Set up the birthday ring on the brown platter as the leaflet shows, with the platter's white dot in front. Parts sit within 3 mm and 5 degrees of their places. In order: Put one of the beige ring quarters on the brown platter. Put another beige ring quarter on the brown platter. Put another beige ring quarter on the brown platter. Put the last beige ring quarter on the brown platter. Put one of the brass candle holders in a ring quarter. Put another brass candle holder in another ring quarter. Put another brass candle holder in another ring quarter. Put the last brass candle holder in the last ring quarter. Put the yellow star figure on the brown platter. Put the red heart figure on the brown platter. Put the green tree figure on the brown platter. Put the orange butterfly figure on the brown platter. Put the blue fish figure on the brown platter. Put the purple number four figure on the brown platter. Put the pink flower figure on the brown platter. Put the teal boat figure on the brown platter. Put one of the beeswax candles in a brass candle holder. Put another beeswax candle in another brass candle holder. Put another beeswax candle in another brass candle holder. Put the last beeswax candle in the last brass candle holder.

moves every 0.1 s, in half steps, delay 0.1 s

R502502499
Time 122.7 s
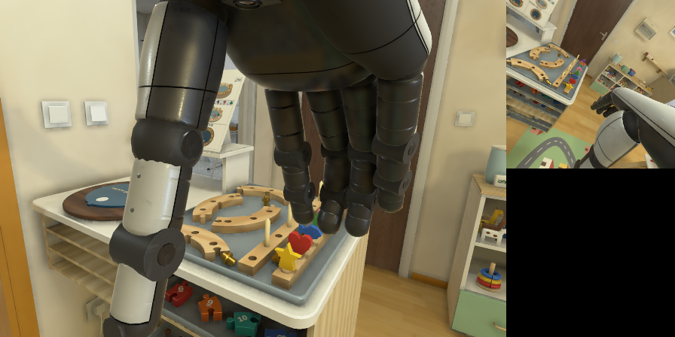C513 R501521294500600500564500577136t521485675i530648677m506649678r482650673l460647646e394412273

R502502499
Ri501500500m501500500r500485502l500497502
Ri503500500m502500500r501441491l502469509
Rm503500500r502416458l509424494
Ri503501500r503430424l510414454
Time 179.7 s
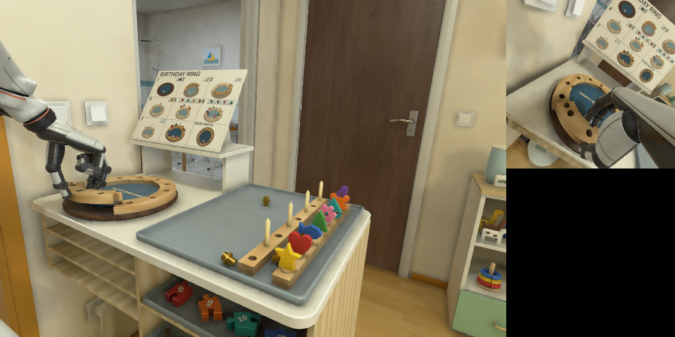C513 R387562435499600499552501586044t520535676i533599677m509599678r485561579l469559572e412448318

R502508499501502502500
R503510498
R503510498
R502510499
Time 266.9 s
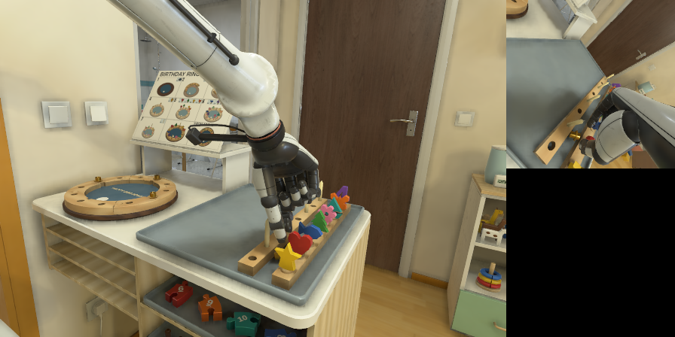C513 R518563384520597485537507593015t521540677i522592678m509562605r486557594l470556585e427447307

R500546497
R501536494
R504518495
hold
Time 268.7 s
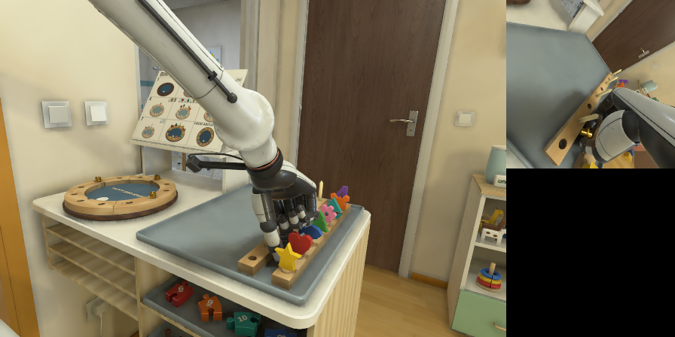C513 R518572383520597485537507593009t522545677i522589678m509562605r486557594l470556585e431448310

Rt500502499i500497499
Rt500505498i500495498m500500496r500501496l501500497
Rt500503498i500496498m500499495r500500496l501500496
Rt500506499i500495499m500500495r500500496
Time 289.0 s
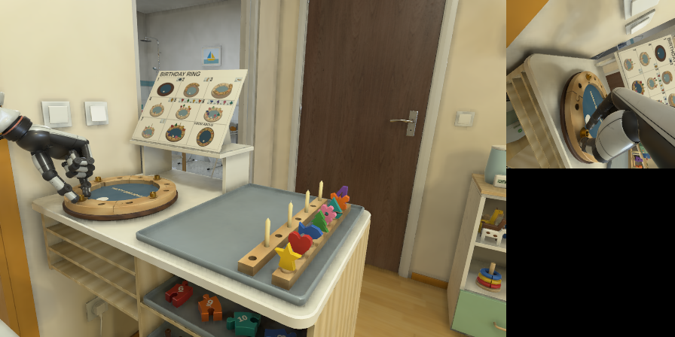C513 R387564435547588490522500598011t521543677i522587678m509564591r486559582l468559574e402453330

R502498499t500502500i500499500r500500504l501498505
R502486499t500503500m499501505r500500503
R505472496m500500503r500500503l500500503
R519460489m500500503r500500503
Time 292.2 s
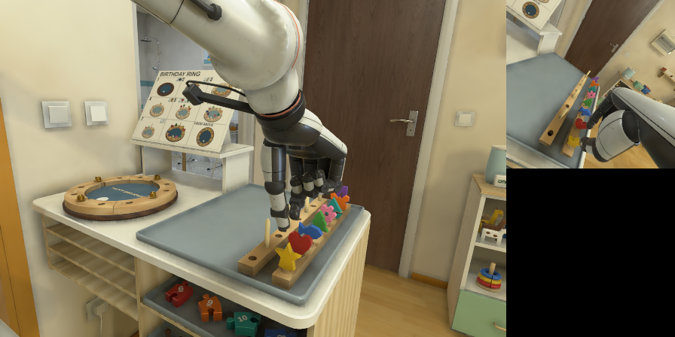C513 R519547366503600506556494583008t521545677i522587678m509562605r486557594l470555585e414447299

hold
hold
hold
hold
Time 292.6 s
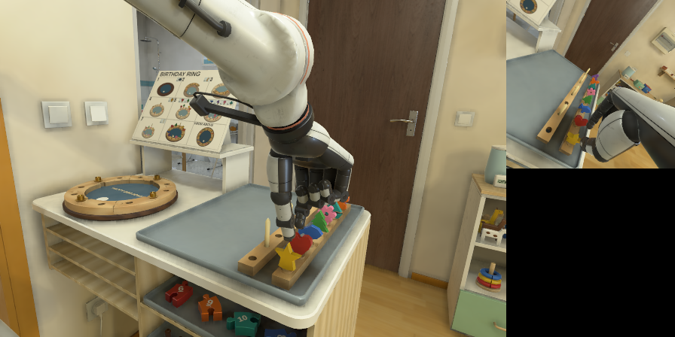C513 R520550365503600505556494583008t521545677i522587678m509562605r486557594l470555585e416447300

hold
hold
R502504499
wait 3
R493522500t500501500
R486540505t500505499i500496499m500500499r500500499l500500499
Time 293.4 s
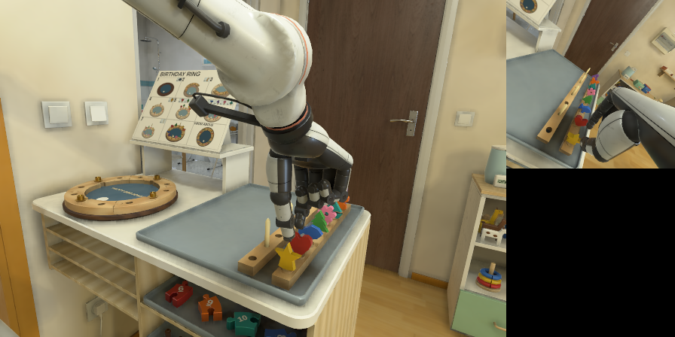C513 R520550366504600505556494583008t521545677i522587678m509562605r486557594l470555585e416447300

R489548505t500502500i500499500m500500501r500499500l501500500
R498544501t500502500i500499500m500499500r500500499
R500544497t500505499i500496499m500500498r500500498l500500498
R502538496t500501500i499500500m499500500r500501500l499500500
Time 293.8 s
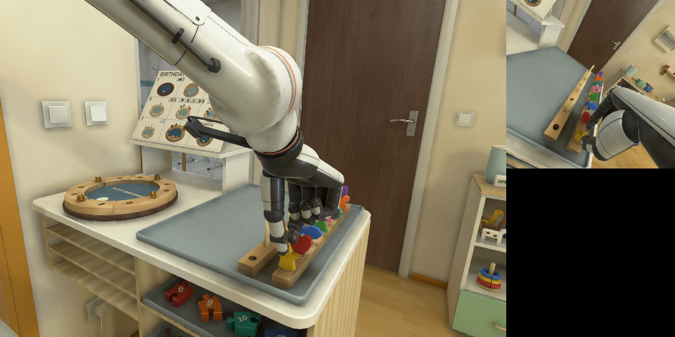C513 R518559367503600505556494583005t521548677i522586678m509562606r486557594l470555584e419447301

R500524497t500498500m500500501r500500501l500500501
R502508499i500502501
hold
hold
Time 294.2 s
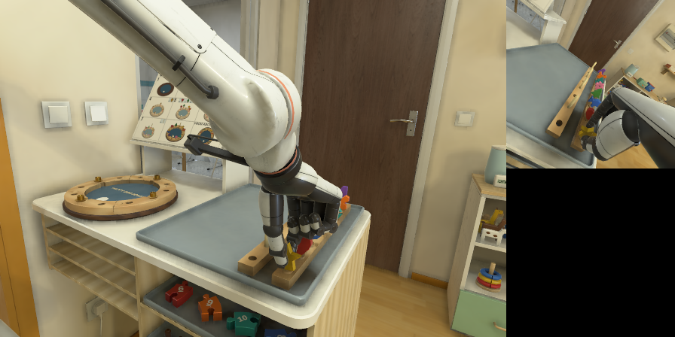C513 R518564367504600505556494583005t521547676i522586678m509562606r486557594l470555585e422447302

Rt500502500i500498500
R502504499500502500500t500505500i500495500
hold
Rt500504500i501495500
Rt500504500i501495500
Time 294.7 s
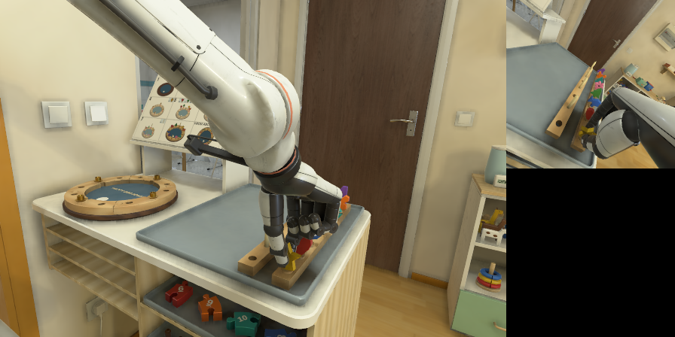C513 R518564367504600505556494582000t522552677i523581678m509562606r486557594l470555585e422447302

Rt500501500i500498500
Rt500504498i500495498m500500498r500500498l500500498
Rt501507497i501492496m500499495r500500496l501500496
R502500496t501509497i502491497r500500496
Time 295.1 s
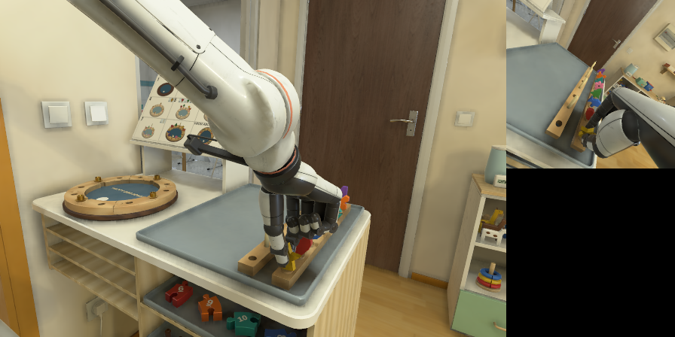C513 R518564367504600505556494582000t521552676i523580678m509562605r486557593l470556584e421447302

R502492496t501509497m500500495r500500496l501501496
R502484499m500500495r500500496l501501496
R502478499r500500496
R500474500m500500496r500501496l500501497
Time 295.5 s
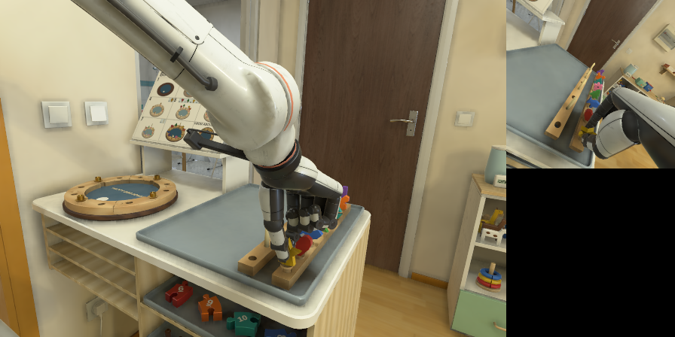C513 R518560367504600505556493582000t522553676i523579678m509561597r486557587l470557578e419447301

R495462506m500500496r500501496l500501497
R485452521
R467452543t501508498i501491497m500500496r499501496l500501497
R451460565
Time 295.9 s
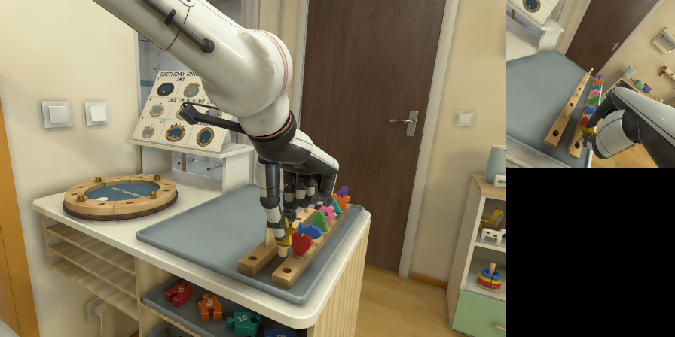C513 R515552370504600505557493582000t522553676i523579678m509561594r486558583l470558575e415447299

R442472574500498500500m500501497r499502498l500501498
R440482581
R439492579m500502498r500502499l500501499
R438498582
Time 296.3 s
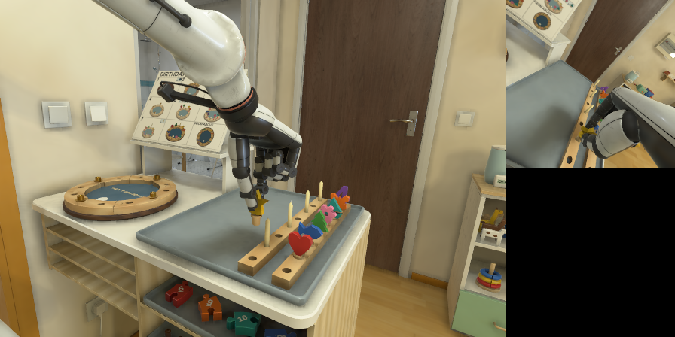C513 R500546389504600504556494583000t522553676i523579678m509563590r486559580l469559573e410447294

R438502582
R438504582
R438504582
R438504582504498502500
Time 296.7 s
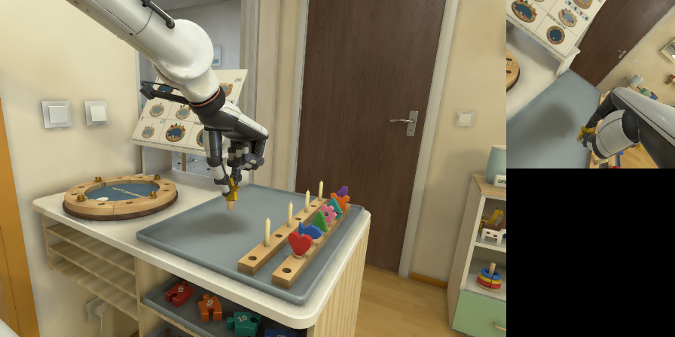C513 R486546408505600504556494583000t522553676i523579678m509564589r486560580l469560572e415447295

R439504579
R439504579
R438504582
R440506581
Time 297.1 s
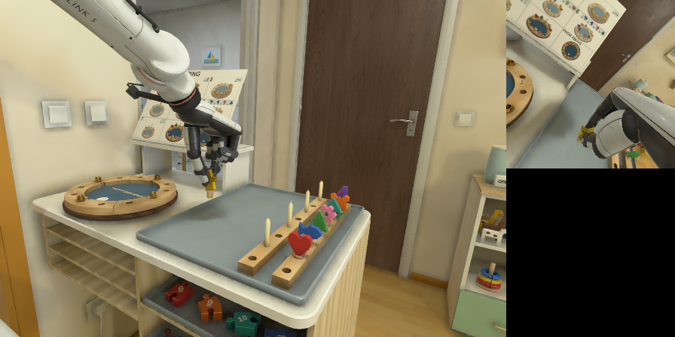C513 R474546424504600504555494583000t522553676i523579678m509564589r486560580l469560572e419447300

R440504578
R439504579
R438502582
R438504582
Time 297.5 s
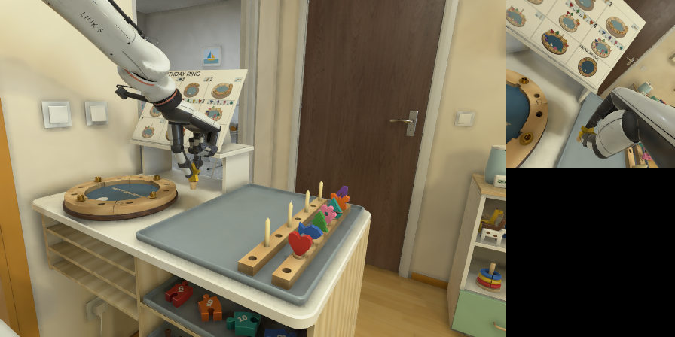C513 R458547445504600504556494583000t522553676i523579678m509564589r486560580l469560572e422448316

R439504579
R439504579
R439504579
R442506577
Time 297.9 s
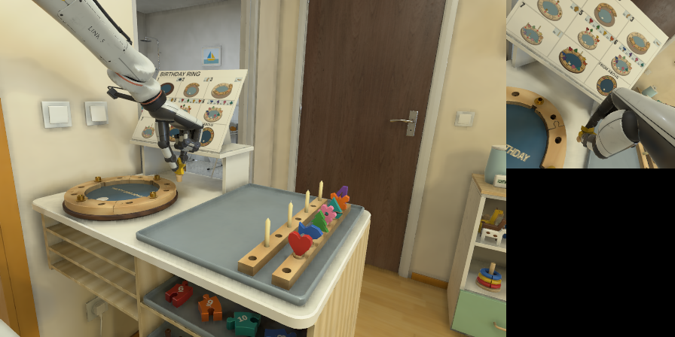C513 R444548463504600504556494583000t522553676i523579678m509564589r486560580l469560572e422452331

R442512574
R448520565
R468528541
R487528517504498502500
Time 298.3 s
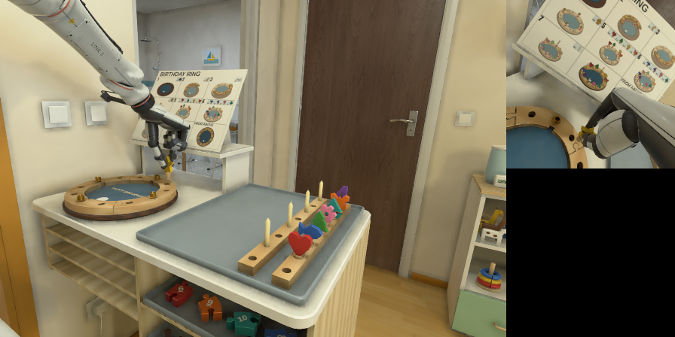C513 R433552477505600504556494583000t522553676i523579678m509564589r486560580l469560572e419458344

R498518504
hold
hold
hold
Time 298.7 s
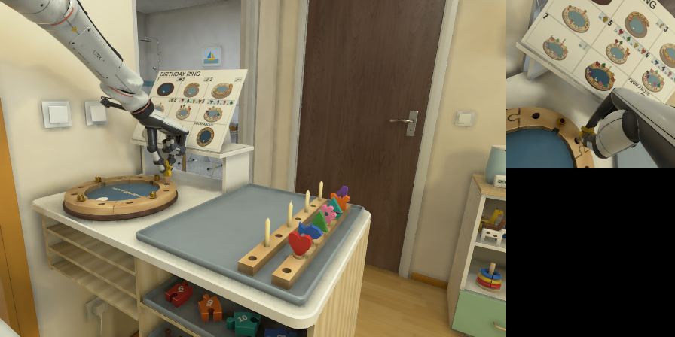C513 R433554478504600506555493583000t522553676i523579678m509564589r486560580l469560572e419458345

hold
Rt502509498i501492497r500501499
hold
R501498494
hold
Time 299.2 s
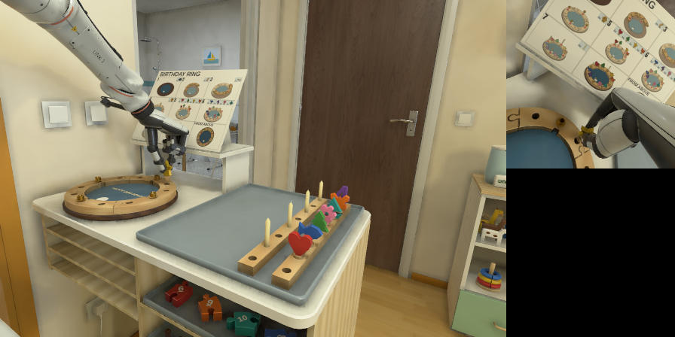C513 R433554478503600506555493583000t522553676i523579678m509564589r486561579l469560572e419458344

hold
hold
hold
R498502497500502500500
R496506495
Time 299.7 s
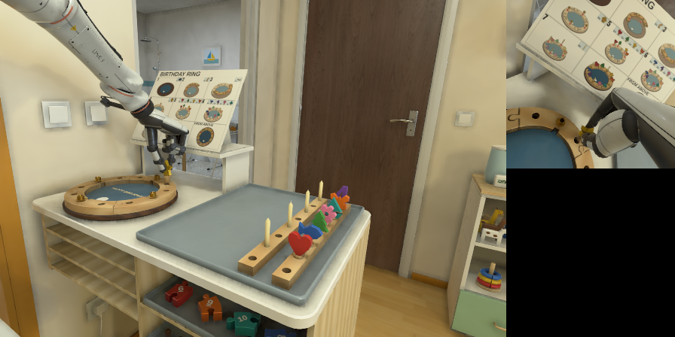C513 R433554478504600506555493583000t522553676i523579678m509564589r486561579l469560572e419458344

R498508497
R500510497
R502510496
R502510496
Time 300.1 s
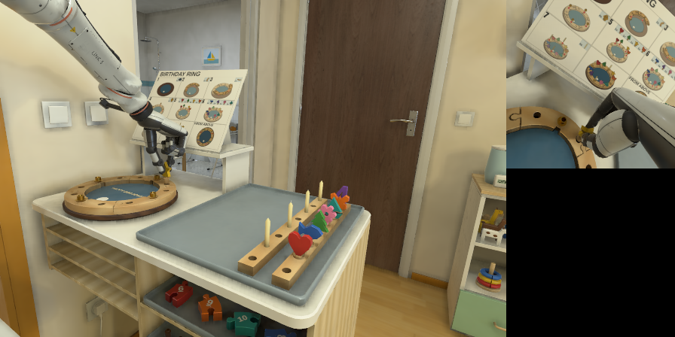C513 R432556478504600506556493583000t522553676i523579678m509564589r486561579l469560572e419458345

R500510497
R500510497
R500508497
R502508499
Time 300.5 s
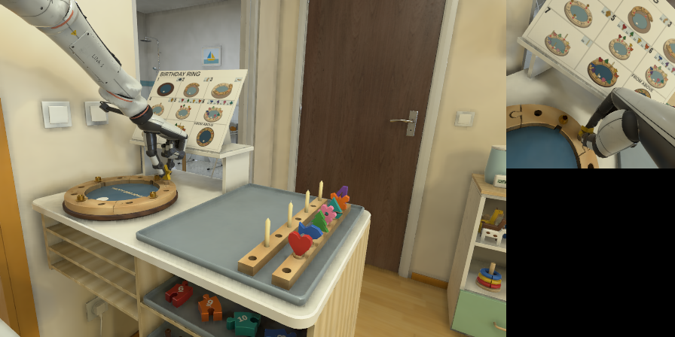C513 R432558477504600506556493583000t522553676i523579678m509564589r486561579l469560572e419458345

R502510499
R502510496
R502506496
hold
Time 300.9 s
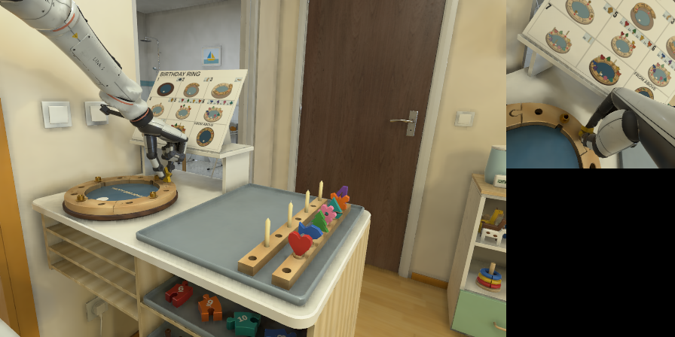C513 R432560477504600506556493583000t522553676i523579678m509564589r486561579l469560572e419459346

hold
R500500497t501506498i501494498
Rt500502499i500498499
Rt500499500i500501500
Rt500499500i500501500
Rt500498500i500502500
Rt500498500i499502500
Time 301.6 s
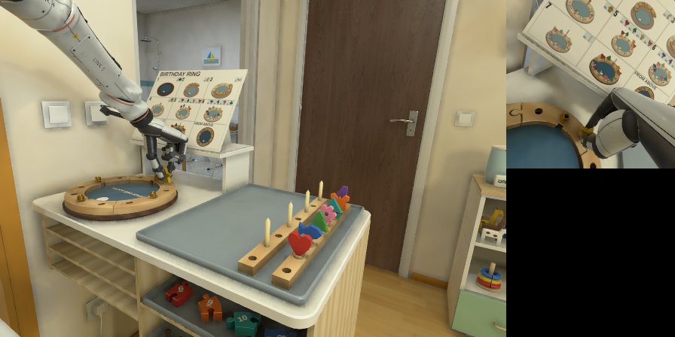C513 R432560477504600506556493583000t522551676i523581678m509564589r486561579l469560572e419459346

Rt500497500i499503500
Rm500499502r500499502l500499502
Ri500503500m500501505r500496505
Rt500499500m500500507r500497508l501497507
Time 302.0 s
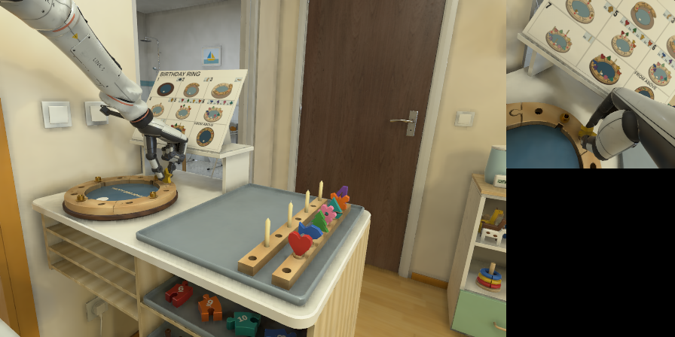C513 R432560477504600506556493583004t522548676i522583678m509564590r486561580l469559572e419459346

R500498497m500496508r500499505l501499504
R500484497m499498509r500500504l501498507
R500468497m499499507r500500503l501499506
R502456496m499502505
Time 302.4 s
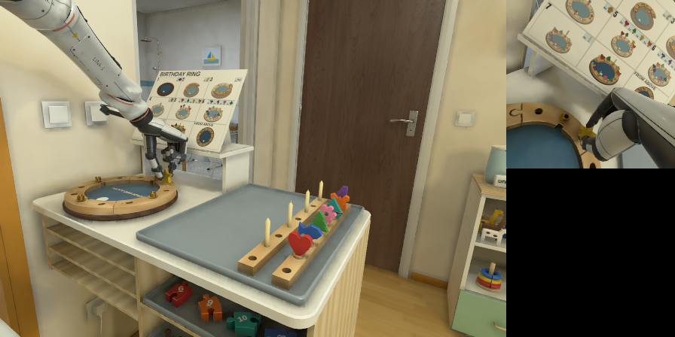C513 R432558478504600506556493583004t522548676i523586678m509561601r486558588l469556580e419458345

R504452495m500501503r500500503
R516452484r500500503l500500501
R529452469r500500503
R550460447r500500503
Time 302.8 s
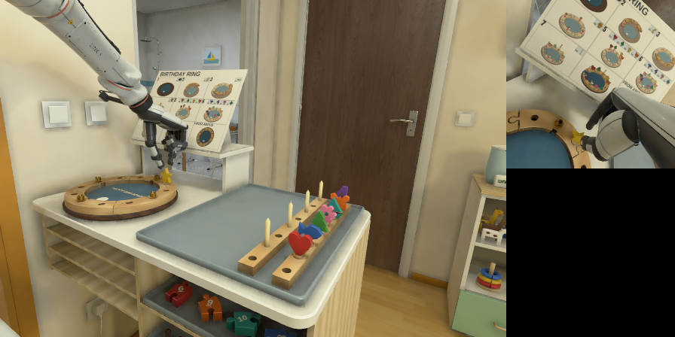C513 R433549476504600506556493583005t522548676i523586678m509562605r486557591l470556584e419456341

R565476429500500503500
R576488418
R576494421501500502500
R576500421501500502500
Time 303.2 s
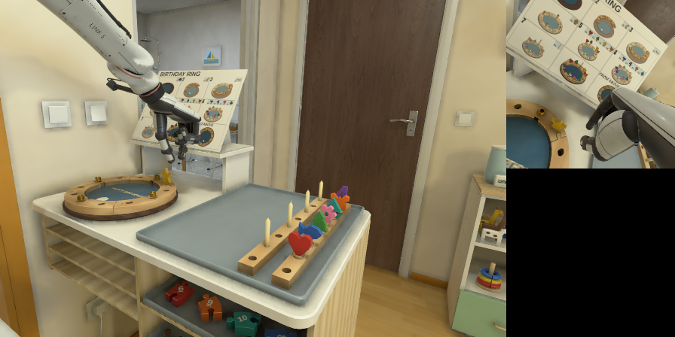C513 R449542460502600507556493583005t522548676i523586678m509562605r486557594l469556584e423450324

R576502421500500503500
R578504417
R575502419500500503500
R578502419
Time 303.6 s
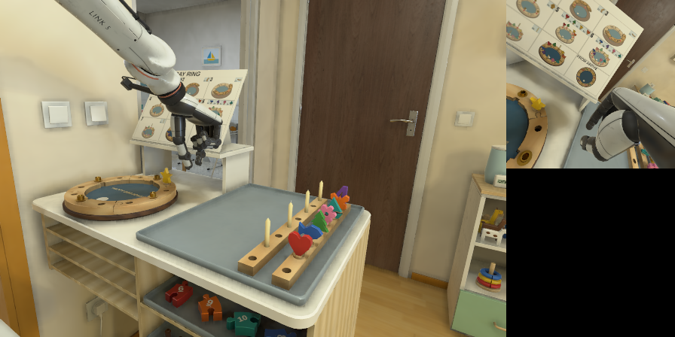C513 R463543445501600508555493583005t522548676i523586678m509562605r486557594l469556584e423448314

R578504419
R578504419500500500500
R578504419501500502500
R578504417
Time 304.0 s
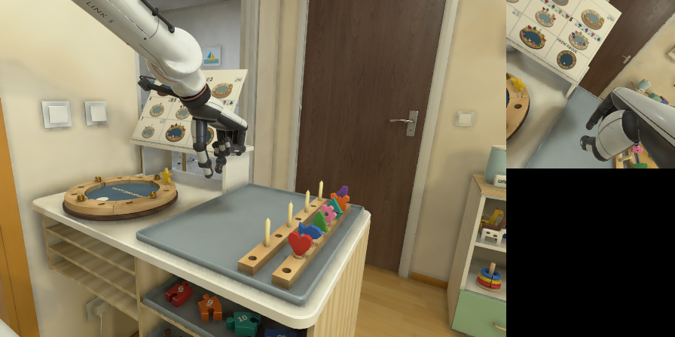C513 R479543428499600509556493583005t522548676i523586678m509562605r486557594l469556584e421447305

R576504418498500501500
R578504419498500501500
R581506417498500501500
R579506418498500501500
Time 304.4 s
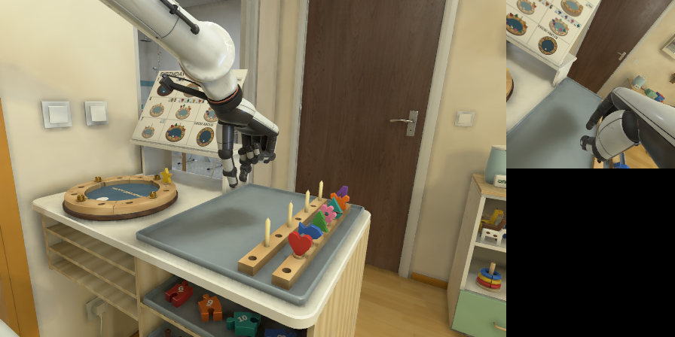C513 R496543410498599510556493583005t522548676i523586678m509562605r486557594l469556584e419447301

R576508418498500501500
R576508418498500501500
R576508421
R574514422498500501500
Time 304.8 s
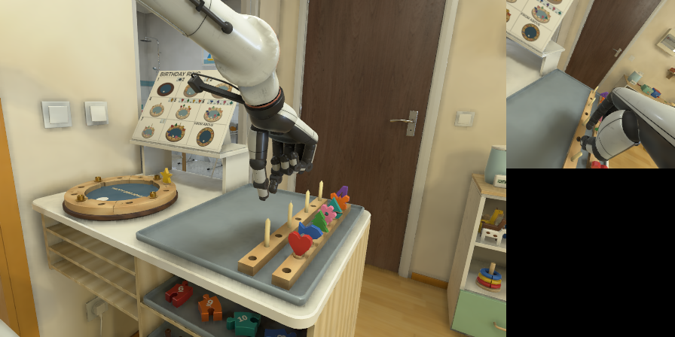C513 R512544393496599511556493583005t522548676i523586678m509562605r486557594l469556584e421447302

R566522430500500503500
R545530453
R526534474
R509524491
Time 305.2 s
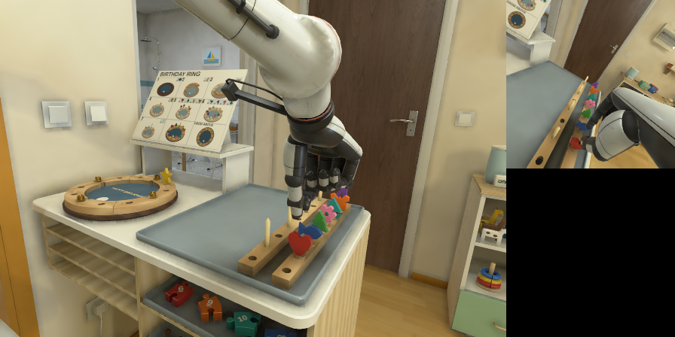C513 R526548378495599512556493583005t522548676i523586678m509562605r486557594l469556584e430447305

hold
hold
hold
R497520502
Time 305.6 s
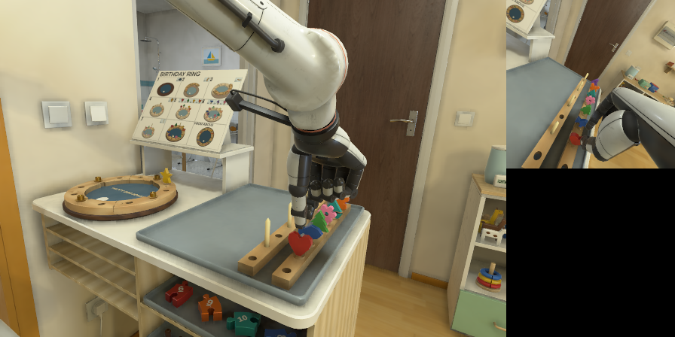C513 R527550378495599511556493583005t522548676i523586678m509562605r486557594l469556584e430447305

R492538506
R491548504
R497546500
R500542497
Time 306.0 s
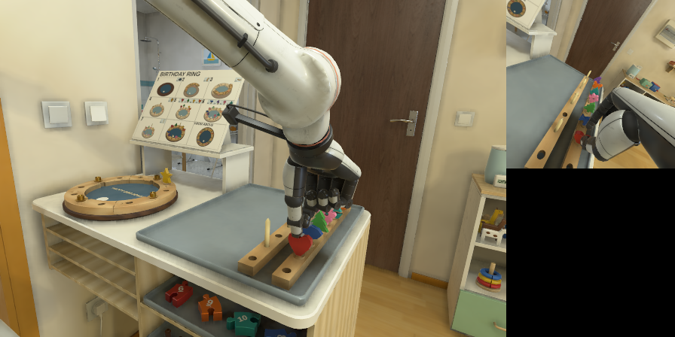C513 R525558379495599511556494583005t522548676i523586678m509562605r486557594l469556584e433448306

R502538496
R503522498
R502510499
hold
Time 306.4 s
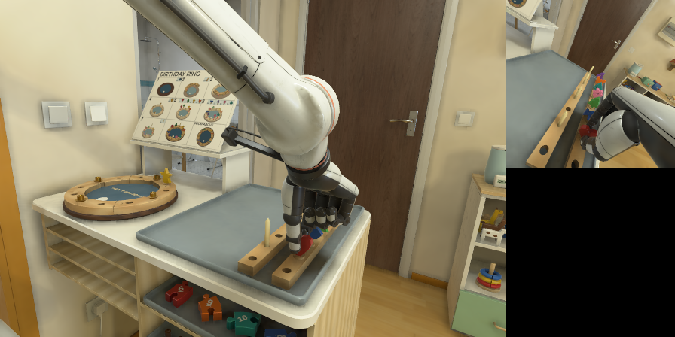C513 R525564379495599511556494583005t522548676i523586678m509562605r486557594l469556584e435448307

hold
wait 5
Rt500504500i500496500
hold
Rt499504500i500495500
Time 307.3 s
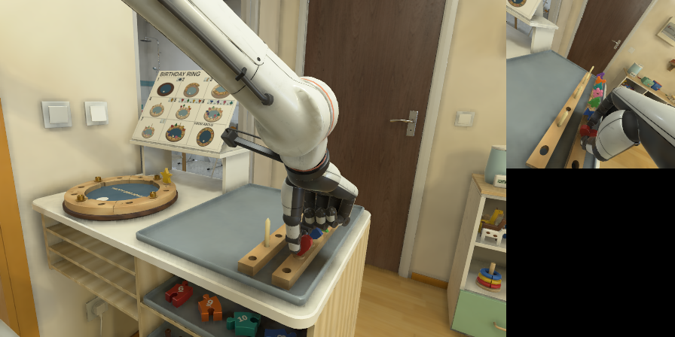C513 R525564379495599511556493583004t522548676i523585678m509562605r486557594l469556584e435448307

Rt499504500i500495500
Ri500495500
Rt500501499i500498499
R502504499t501504498i501495498m500500498r500500498l501500499
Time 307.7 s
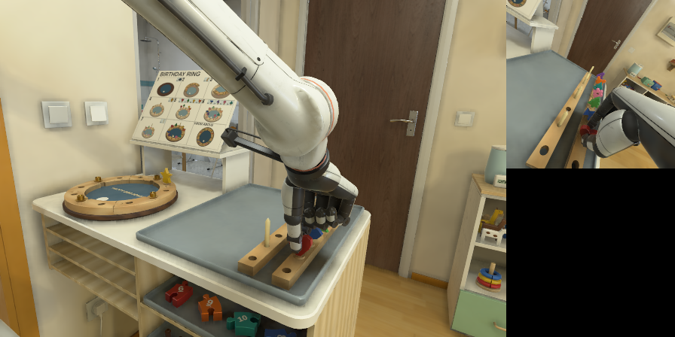C513 R525564379495599511556493583000t521552677i523580679m509562605r486557594l469556584e435448307

Rt501509497i501492497m500500495r500500496l501501496
R500498497t501510497i501491497r500500496
R500486497m500500495r500500496l501501496
R502478499m500500496r500500496l501501497
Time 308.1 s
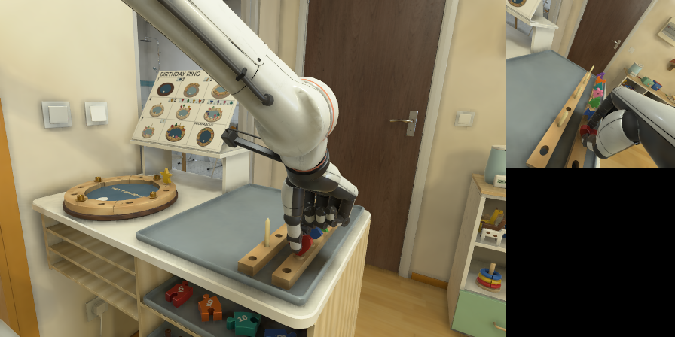C513 R525564379495599511556493583000t521553676i523579678m509562601r486557590l470557581e435448307

R502476499m500500496r499500496l501501497
R500468500m500500496r499501496l500501497
R497450502m500500496r500501496l500500497
R487432512m500500496r500501496l500501497
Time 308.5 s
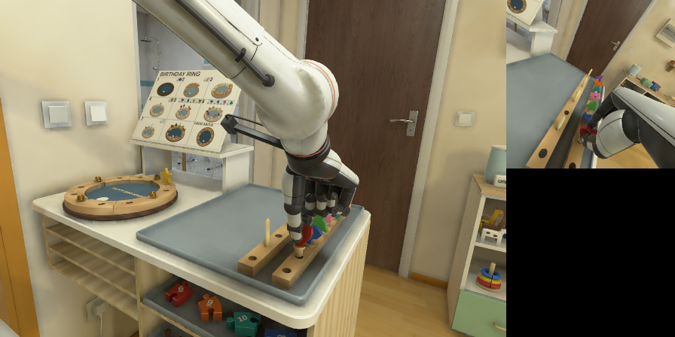C513 R525556379495599511556493583000t521553676i523579678m509563596r486558585l470558577e430447306

R473424527m500500496r500501496l500501497
R457428543m500500496
R445442557m500501496r499502498l500501498
R436460566
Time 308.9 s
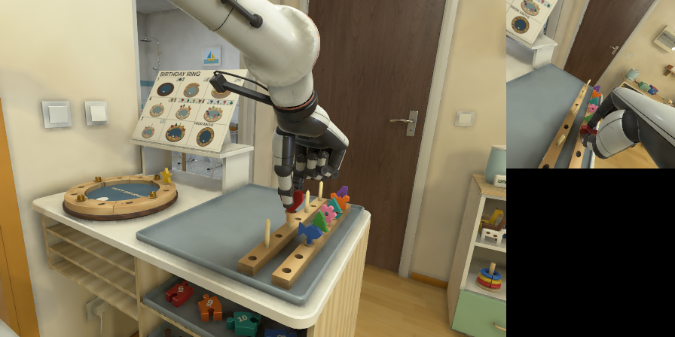C513 R518540387496599511556493583000t521553676i523579678m509563591r486559581l469559573e421447302

R433474571
R431484572r500502499
R429492573
R433498568
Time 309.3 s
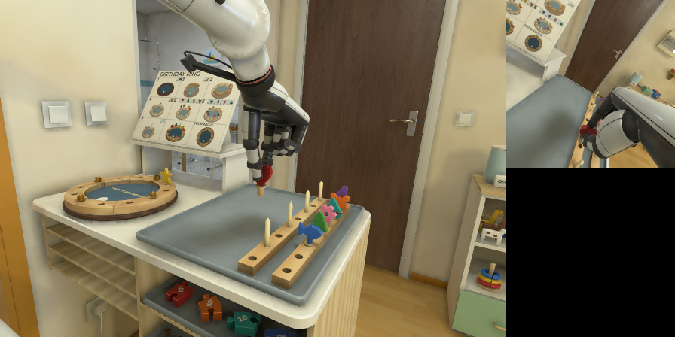C513 R504535401496599510556494583000t521553676i523579678m509564589r486560580l469560572e418447300

R443502558
R450504551
R456506544
R451508548
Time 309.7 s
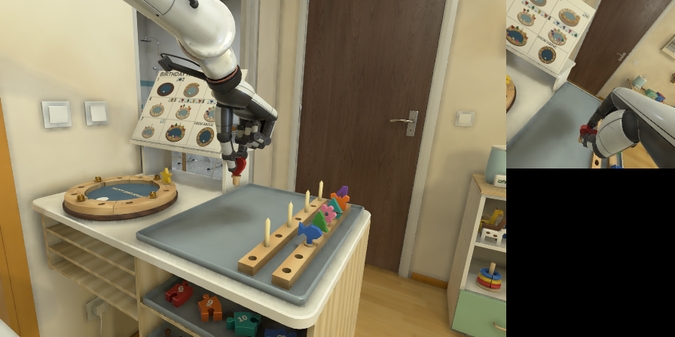C513 R491535415496599510556494583000t521553676i523579678m509564589r486561580l469560572e418447300

R441508558
R429510566
R425510567
R422508566
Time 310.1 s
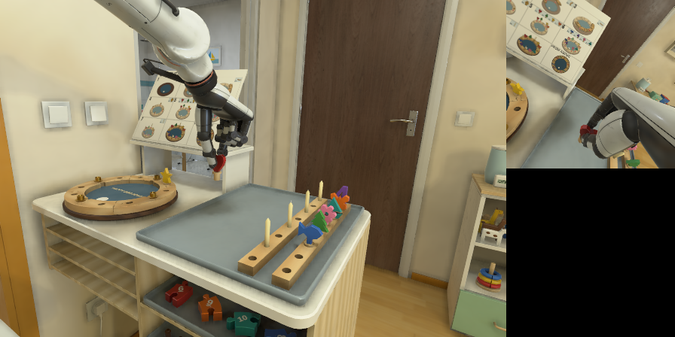C513 R475537430496599510556494583000t521553676i523579678m509564589r486561579l469560572e421447304

R422508563
R420508563
R418510561
R417510560
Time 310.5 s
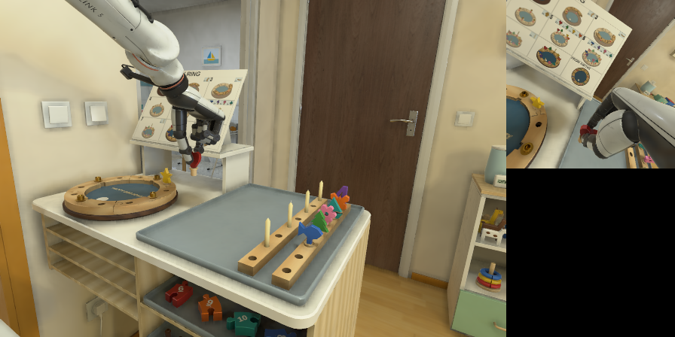C513 R460538443496599510556494583000t521553676i523579678m509564589r486561579l469560572e422447309

R419508559502498503500
R418508557
R416508558
R413508558
